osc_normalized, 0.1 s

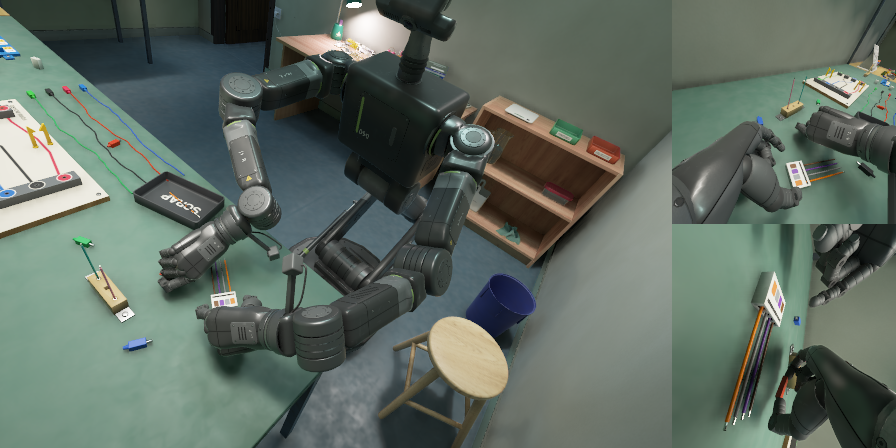R 685 -31 15, 39 -66 -65, 86 51 -1, 17, tips 18 24 107, 17 68 108, 6 44 65, -10 40 58, -21 40 52. L 658 124 54, -36 -65 -67, -90 43 6, 38, tips 15 -10 124, 15 -83 126, 7 -43 74, -10 -40 66, -22 -39 60. Base. Camera 859 400 597, -65 -37 -66, -66 71 24

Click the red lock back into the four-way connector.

[0.000, 0.003, 0.013, 0.000, 0.000, 0.000, 0.95, 0.000, 0.000, 0.000, 0.000, 0.000, 0.000, 0.000, 0.000, 0.000, 0.000, 0.000, 0.000, 0.000, 0.000, 0.000, 0.000, 0.000, 0.000, 0.000, 0.000, 0.000, 0.21, 0.000, 0.000, 0.000, 0.000, 0.000, 0.000, 0.000, 0.000, 0.000, 0.000, 0.000, 0.000, 0.000, 0.000, 0.000, 0.000, 0.000, 0.000]
